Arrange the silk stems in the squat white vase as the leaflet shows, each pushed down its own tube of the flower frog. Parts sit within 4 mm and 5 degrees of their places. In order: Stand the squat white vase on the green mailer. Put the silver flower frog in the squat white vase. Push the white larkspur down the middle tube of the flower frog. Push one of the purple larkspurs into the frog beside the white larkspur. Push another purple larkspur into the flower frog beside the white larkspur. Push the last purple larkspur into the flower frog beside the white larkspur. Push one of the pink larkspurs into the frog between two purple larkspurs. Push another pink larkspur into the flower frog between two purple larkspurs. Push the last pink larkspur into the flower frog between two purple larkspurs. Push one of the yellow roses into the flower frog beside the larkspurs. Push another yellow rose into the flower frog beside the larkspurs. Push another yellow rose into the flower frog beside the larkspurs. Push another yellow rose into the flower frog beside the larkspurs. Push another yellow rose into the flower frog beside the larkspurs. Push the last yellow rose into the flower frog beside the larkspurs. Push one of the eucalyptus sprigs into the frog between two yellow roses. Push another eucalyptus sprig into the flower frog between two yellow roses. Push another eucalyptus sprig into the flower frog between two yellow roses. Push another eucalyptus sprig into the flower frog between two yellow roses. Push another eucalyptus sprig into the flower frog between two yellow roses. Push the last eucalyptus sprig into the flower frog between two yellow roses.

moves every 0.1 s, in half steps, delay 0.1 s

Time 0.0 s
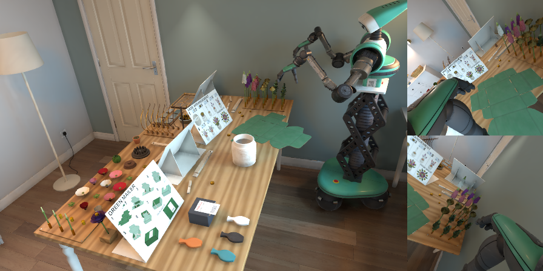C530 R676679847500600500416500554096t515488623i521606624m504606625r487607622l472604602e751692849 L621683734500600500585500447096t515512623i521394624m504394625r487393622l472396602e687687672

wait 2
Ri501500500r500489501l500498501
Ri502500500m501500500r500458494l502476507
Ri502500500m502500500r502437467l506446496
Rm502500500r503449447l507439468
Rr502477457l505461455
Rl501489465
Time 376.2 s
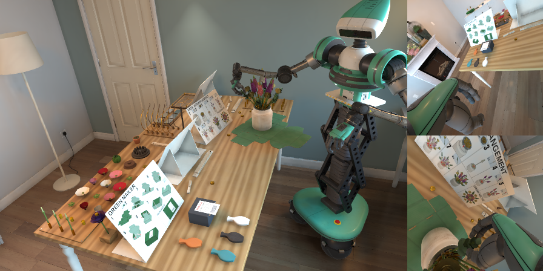C530 R548711769562578510432546557020t515527624i524563625m506561624r490543556l478542551e618674742 L634705555500600500592500539028t515475624i524432626m506431625r490460566l479461560e737684566

R506510502
R504510502
R506508502
R506508504498500498500
R506508502
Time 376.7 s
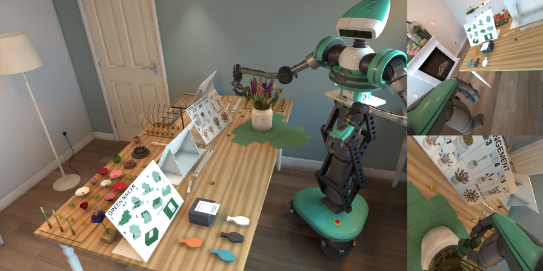C530 R550714769563577510433547558020t515527624i524563625m506561624r490543556l478542551e619676742 L634705555500600500592500539028t515475624i524432626m506431625r490460566l479461560e737684566

R506508502
R508508501
R508508501
hold
R500498500t501515496i499494498m500493497
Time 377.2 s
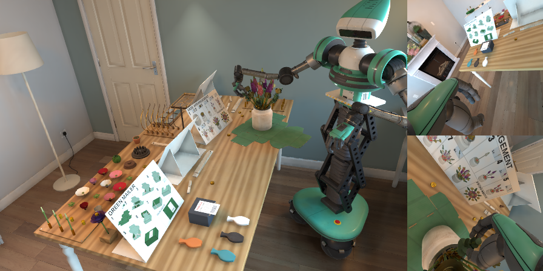C530 R551715770563577509433548557020t515527624i524562625m506561624r490543556l478542551e620677743 L634705555500600500592500539028t515475624i524432626m506431625r490460566l479461560e737684566

hold
R500500500
hold
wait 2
Rt500509498i499496499m499496498
R502502500t500502500i500499500m500499500
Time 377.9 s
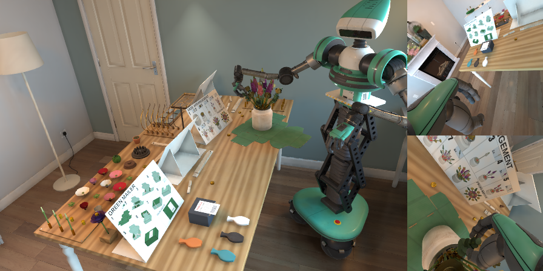C530 R551715770563577509433548557020t515527624i524562625m507561624r490543556l478542551e620677743 L634705555500600500592500539028t515475624i524432626m506431625r490460566l479461560e737684566

Rt500499500i500501500m500501500
Rt500499500i500502500m501502500
Rt500498500i500502500m500503500
Rt500498500i500503500m500503500
Rt500494500i500507500m500508500r500499502l500499502
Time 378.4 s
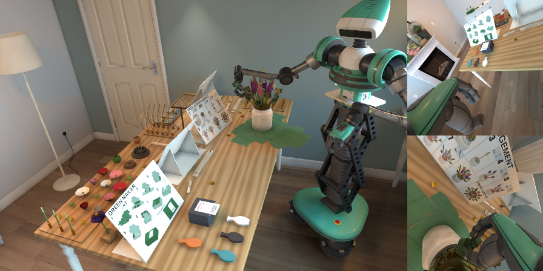C530 R552716770563577509433548557026t515524624i524565625m507564624r490543556l478542551e620677743 L634705555500600500592500539028t515475624i524432626m506431625r490460566l479461560e737684566

Rt500496500m500508501r500497504l500499503
Rt500498500i500505500r500498506l501498506
Rr500499503l500500504
R494492498r500500502l500500502
R484478497r500500502l500500502
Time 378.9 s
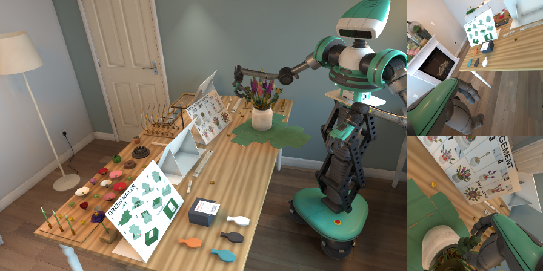C530 R551715769563577509433548557037t515521624i524572625m507572625r490540561l478540556e620677743 L634705555500600500592500539028t515475624i524432626m506431625r490460566l479461560e737684566

R470462496t500495500i500506500m500506500
R457446493t500489500i500511500m500512500r500500502
R445438484502498504500t500484500i500516500m500516500r500500502l501500502
R438442473501496510500t500483500i500517500m500516500r500500502
R451446462r500500502
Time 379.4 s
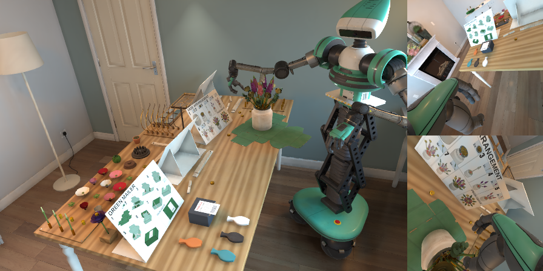C530 R541703767562578510432547557063t515508624i524586625m507586625r490540564l479540559e611665739 L634705555500600500592500539028t515475624i524432626m506431625r490460566l479461560e737684566

R480444451502500498500l500499501
R498450452502502494500i500501500
R499462464500502496500
R496478478
R497492492
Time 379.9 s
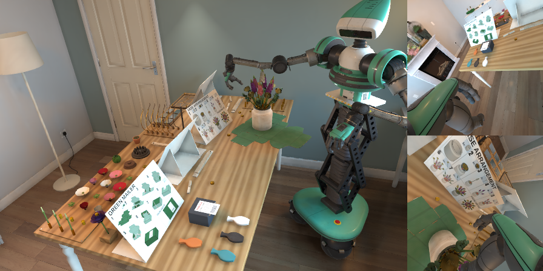C530 R536691756563577509433547558080t515499624i524594625m507594625r490540566l478539560e605652731 L634705555500600500592500539028t515475624i524432626m506431625r490460566l479461560e737684566

hold
hold
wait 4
R500500502
hold
hold
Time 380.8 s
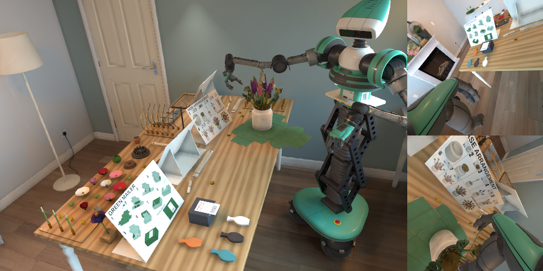C530 R536691756563577509433547557080t515499624i524594625m507594625r490540566l478539560e605651731 L634705555500600500592500539028t515475624i524432626m506431625r490460566l479461560e737684566

hold
hold
hold
hold
hold
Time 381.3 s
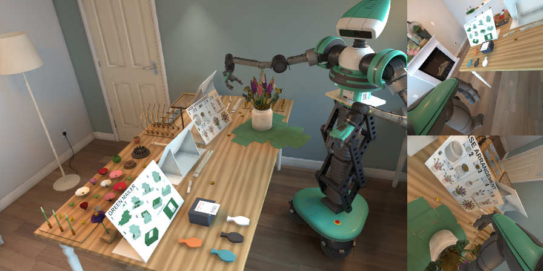C530 R536691756563577509433547557080t515499624i524594625m507594625r490540566l478539560e605651731 L634705555500600500592500539028t515475624i524432626m506431625r490460566l479461560e737684566

hold
hold
hold
hold
hold
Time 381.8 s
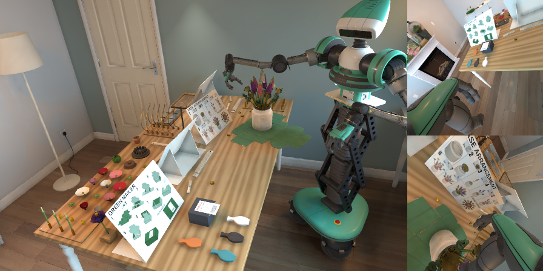C530 R536691756563577509433547557080t515499624i524594625m507594625r490540566l478539560e605651731 L634705555500600500592500539028t515475624i524432626m506431625r490460566l479461560e737684566

done
